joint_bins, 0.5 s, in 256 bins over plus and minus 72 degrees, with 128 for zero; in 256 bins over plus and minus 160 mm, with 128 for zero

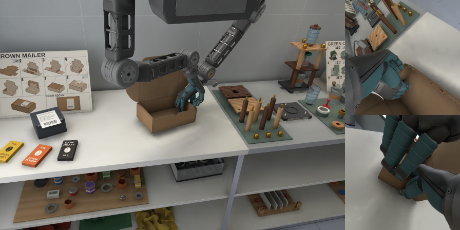R joints 49 33 -129 94 21 -7 11, 182 -76 18, 0 2 -100, -17 99 2, 4, tips 15 43 123, 21 61 124, 4 62 123, -13 62 120. L joints -10 11 -66 103 2 -75 -39, 127 -61 102, 14 36 -92, 20 90 38, 48, tips 15 -14 125, 21 -76 124, 3 -78 125, -13 -80 122. Torso joints 610. Base. Camera -872 456 762, 77 -33 -55, -37 -93 5

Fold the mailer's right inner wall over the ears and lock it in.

129 129 128 130 128 128 128 0 128 127 129 128 126 127 128 128 128 128 128 128 128 128 128 134 130 128 127 168 128 128 128 128 125 128 129 127 128 128 128 128 128 128 128 128
